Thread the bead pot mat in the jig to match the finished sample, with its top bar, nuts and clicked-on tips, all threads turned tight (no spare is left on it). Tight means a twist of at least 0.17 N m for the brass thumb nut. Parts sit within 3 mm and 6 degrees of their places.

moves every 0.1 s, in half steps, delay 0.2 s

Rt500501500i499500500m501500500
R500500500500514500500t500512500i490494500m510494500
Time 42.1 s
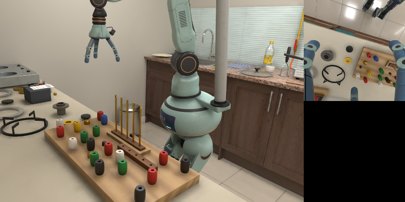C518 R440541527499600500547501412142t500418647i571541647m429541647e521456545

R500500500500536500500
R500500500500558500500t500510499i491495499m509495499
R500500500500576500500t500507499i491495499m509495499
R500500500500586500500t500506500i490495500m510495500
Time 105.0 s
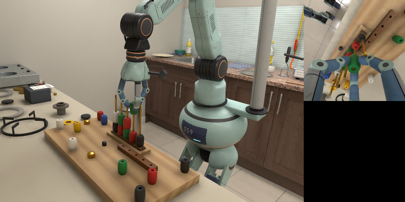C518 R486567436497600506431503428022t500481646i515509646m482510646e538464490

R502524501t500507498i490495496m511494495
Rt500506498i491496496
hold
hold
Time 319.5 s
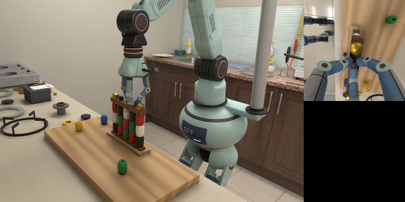C518 R486563436501600501405502469008t500488645i510507645m489505645e538463492

R502502501503500500500t500506497i493495496m507496496
Rt500499500i501500500m499500500
Rt500497500i503502500m497501500
Rt500495500i504502500m496502500
Rt500491500i508505501m493505501
Ri510505501m492507501
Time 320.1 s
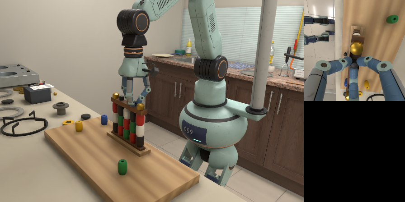C518 R486563436501600502405502469013t500485646i512507645m487506646e538463492

Ri510505502m491507502
R498496499i509504502m492506502
R498468499t500500501i507503502m493505502
R498442503i501501501
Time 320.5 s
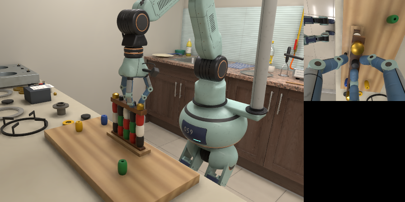C518 R486563436501600502405502469028t500477646i519511645m482510645e538463492

R499440514498492503500i497499500m501499500
R499460529495482506500i496498500m504497500
R498488543493474510500
R498514553492470511500
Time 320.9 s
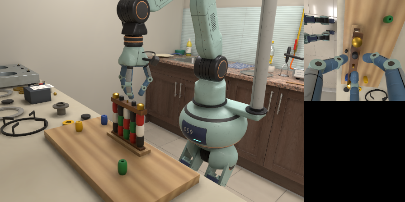C518 R486553437500600502406501467036t500477647i523514647m476515647e541461495

R497526558493468512500
R497530555493468512500
R498544546493472512500
R498564536494478511500
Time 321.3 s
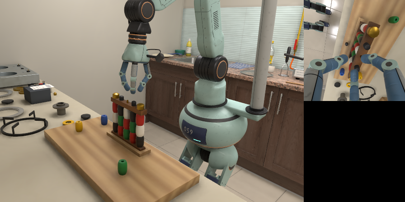C518 R485554448493600495415491447031t500477647i520512647m479512647e548457504

R498586523498486506500
R499600512
R502604504
R503602502
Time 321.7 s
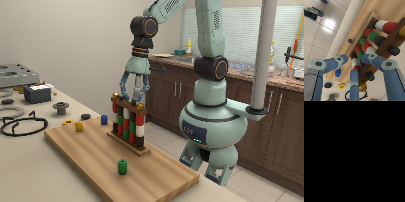C518 R484568455487599489427483434031t500477647i520512647m480512647e548457505

R502584501
R500562503
R502532501
R500510500
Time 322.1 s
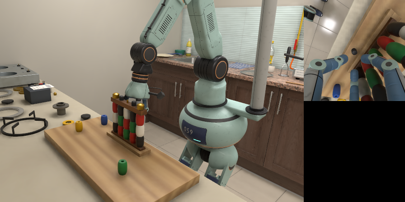C518 R484590456487599490427484434031t500477647i520512647m480512647e537462496

hold
hold
R501512498t500501499i499499499m501499499
R501524496497500500500t500507497i492495496m509495496
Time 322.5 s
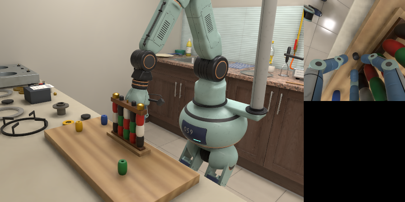C518 R484594456487599489427483434031t500477647i520512647m480512647e534464495

R500526497t500503500i497498500m503498500
R500524500t500507497i491495496m510495496
R502516501t500514494i482490490m517490490
R502508501t500502500i497498499m503498499
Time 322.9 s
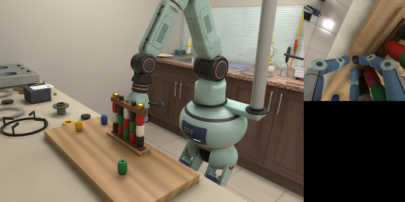C518 R484598455487598488427483434020t500481645i516509645m485509645e532466493

R500504500t500494504i506504504m493504504
Ri507507505m492507505
Rt500495502i508507505m492507504
Ri503502501m497503501
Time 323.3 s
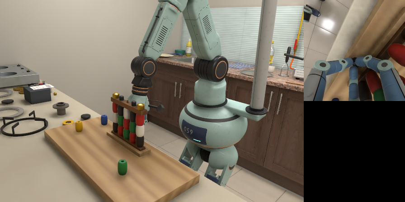C518 R484600455487598488427482434011t500486645i512505644m488505644e530466492

Rt500506500i495497500m505497500
Rt500505500m506496499
Rt500506500i494496499m506496499
Rt500506500i494496499m506497499
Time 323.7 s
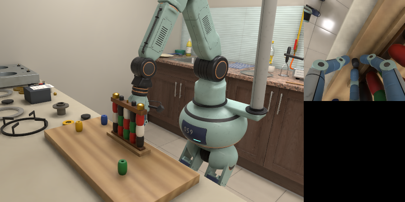C518 R484600455487598488427482434024t500482647i518510647m482511647e530467492

Ri496498499m503499500
Rt500501499i497499499m502499499
Rt500505497i492496496m507496496
Rt500509494i487492492m513492492
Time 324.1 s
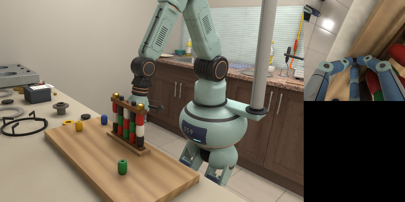C518 R484600455487598488427482434012t500488648i513507648m487508647e530467492

Rt500511494i485491491m515492491
hold
R500502500t500509495
hold
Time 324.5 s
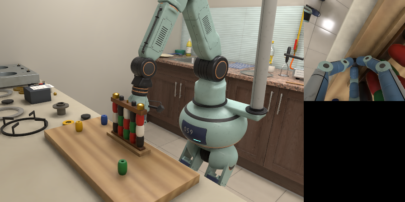C518 R484600455487598488427482434009t500489646i512506647m488507646e530467492

hold
Rt500507497i489494494m511495495
Rt500502499i496498498m504498498
Rt500499500i501501500m499500500
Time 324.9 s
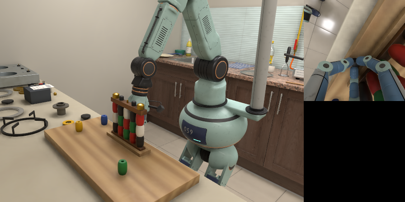C518 R484600455487598488427482434009t500490646i512506647m488507646e530467492

Rt500497500i503501500m497501500
Rt500497500i503501500m497502500
Ri502501500
Rt500498500m499501500
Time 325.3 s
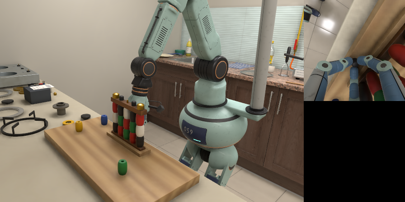C518 R484601455487598488427482434014t500487646i514508647m486507647e530467492

Rt500498500m501500500
Rt500498500m501500500
R500502500
R500504500
Rt500499500
hold
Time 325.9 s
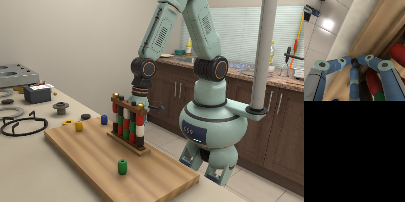C518 R484601455487598488427482434018t500484646i515508647m485509647e530467491

hold
R500502500t500504500i495497499m504498500
R502504501
Ri495498500m504498500
Ri500501500m500500499
Rt500503499i494497497m506496497
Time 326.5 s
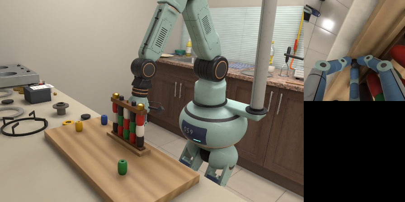C518 R484602456487598488427482434014t500485646i513507647m487508647e530467491

Rt500507497i489494494m511493494
Rt500510495i485492491m515492492
Ri486493492
R498498499
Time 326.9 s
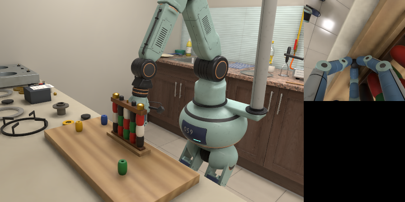C518 R484602456487598488427482434011t500486646i512506646m487507646e530467491

R498480499m513494493
R498458499
R500428500
R500404500
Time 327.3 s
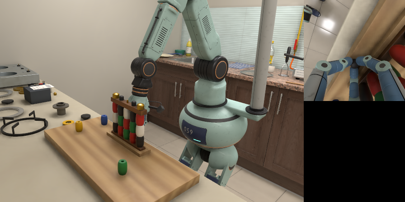C518 R484600455487598488427482434010t500487646i511506646m488506646e531466492

R500394500
R500390497
R499394494
R495398486501500498500
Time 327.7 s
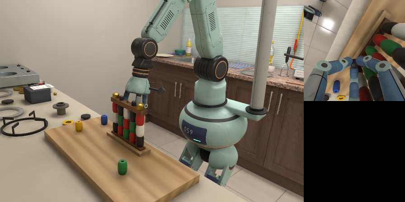C518 R484580456486598488427482434010t500487646i511506646m488506646e542459501

R486416462505500494500
R478438439509500492500
R480480440508500493500
R487512458505500494500
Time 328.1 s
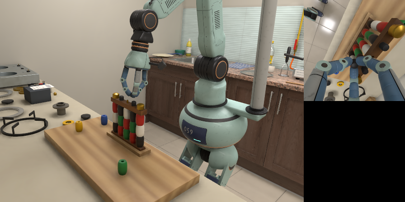C518 R483558452488599489426484434010t500487646i511506646m488506646e550456506

R493516480
hold
hold
hold
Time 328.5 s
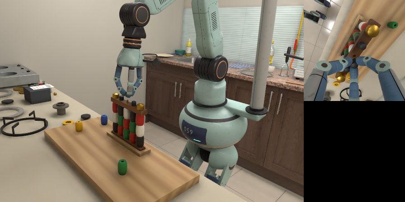C518 R480557443492600494426490434010t500487646i511506646m488506646e543459500

Ri487493493m514495493
R501504498503500500500
R501510498507500498500
R500512500508500499500
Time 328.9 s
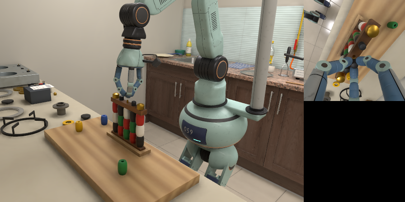C518 R480557443492599493426490434010t500487646i512506646m488506646e543459500

R498512499506500499500
R500512500
R500512500
R500510500
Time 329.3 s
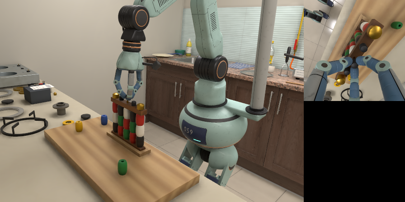C518 R480559443493600498426494433010t500487646i512505646m489507646e541460497

R500508500
Ri486494492m512494493
hold
hold
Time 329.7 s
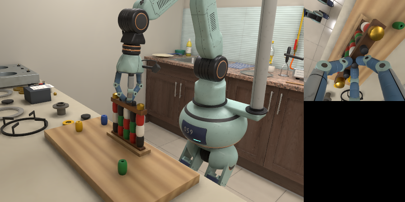C518 R480562443493600498426494434010t500487646i512505646m489507646e541461497

R500502500t500515491i479490486m519489488
R500508500t500521487i473486480m526486481
R500512500i473486479m526485481
R502512501i473485479m526486481
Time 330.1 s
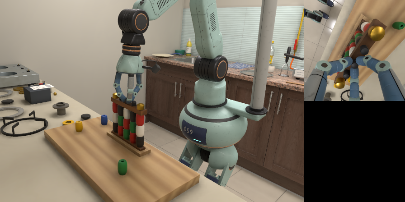C518 R480562443493600498426494434010t500487646i512505646m489507646e541461497

R502516501
R500520500i473485480
R500526500m527485480
R500500500
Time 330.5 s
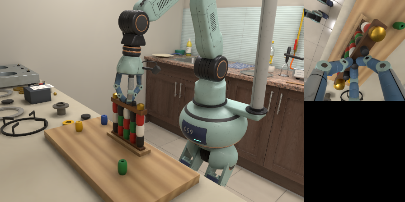C518 R480563443493600498426493434008t500488645i511506645m489506645e541461497

hold
hold
hold
hold
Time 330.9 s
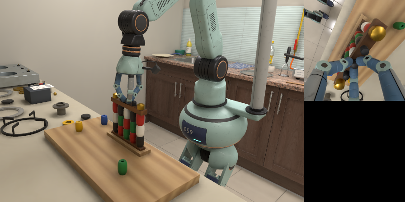C518 R480563443493600498426494434008t500488645i511505645m489505645e540461497

hold
Rt500512493i483491489m517491489
Rt500502499i497498499m503498499
Rt500498500i501501500m499501500
Rt500497500i503502500m497502500
Rt500496500i504502500m497502500
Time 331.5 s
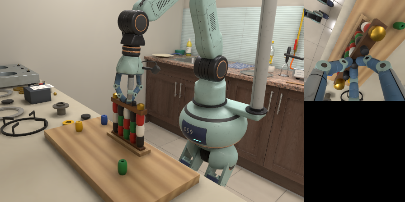C518 R480563443493600498426494433010t500487645i511505645m488506646e540461497

hold
Rt500499500m498501500
Ri503501501m498501500
R500498500i503501501m498501500
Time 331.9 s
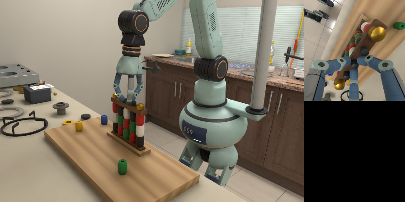C518 R480563443493600498426494433017t500483645i514507645m485507646e540461496

R500492500
R500482500t500499500i502501500
R500468500t500498501i501501501m499501501
R500466500t500497501i501502501
R500482500m499502501
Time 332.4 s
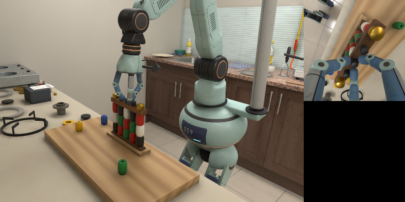C518 R480561443493600498426494434020t500483645i517508646m483508646e541461497

Rt500498500
Rt500499500m499501500
hold
R502488501t500490500i508505500m492505500
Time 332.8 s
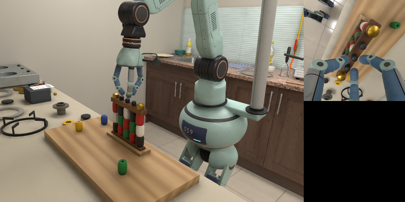C518 R481556443493600498426494434024t500480646i518510647m483510647e542460498

R503460502t500478500i519511500m482511500
R513436510501500498500t500472501i527516500m473515500
R531432525502500497500t500477500
R546442542502500494500
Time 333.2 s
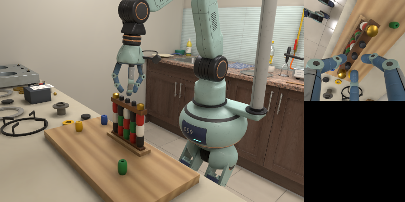C518 R481552443493600498426494434042t500470646i525514647m475514647e544459499

R559458551502500491500
R561472552503500492500
R548482543502500494500
R533488529
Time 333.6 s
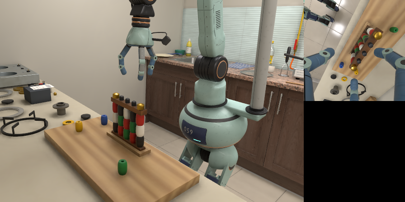C518 R490540451497600499425497433089t500447647i545526647m455526647e553455509

R516494515502500497500
hold
hold
hold
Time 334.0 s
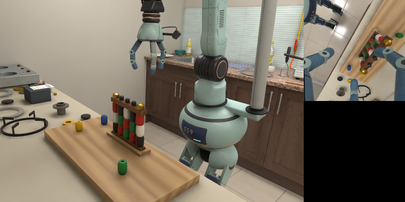C518 R498537458499600500425500433090t500447646i546527647m454526647e560454515

hold
hold
hold
hold
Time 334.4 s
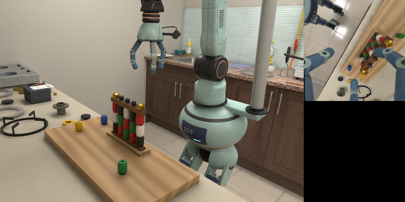C518 R498537458500600501425500433090t500447646i546527647m454526647e560454514

hold
hold
hold
hold
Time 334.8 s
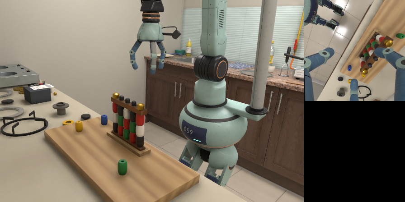C518 R498537458500600501425500433090t500447646i546527647m454526647e560454514

hold
hold
hold
hold
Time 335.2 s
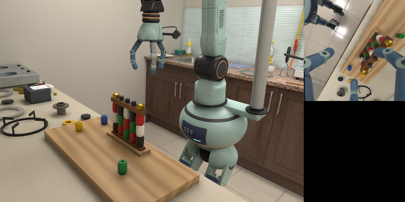C518 R498537458500600501425500433090t500447646i546527647m454526647e560454514

done
